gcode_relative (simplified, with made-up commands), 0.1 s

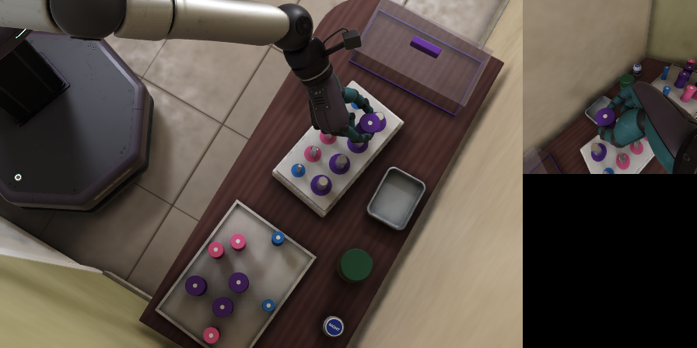R 676 444 182, 51 47 -72, 68 -73 0, 19, tips 15 24 124, 15 70 125, 6 45 63, -10 42 56, -22 42 51. Base. Camera 785 86 1463, -13 12 -98, 67 75 0

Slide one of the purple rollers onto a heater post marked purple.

G91 G1 X-1.3 Y11.8 Z-5.0 A0.0 B0.0 C0.0 S3.8
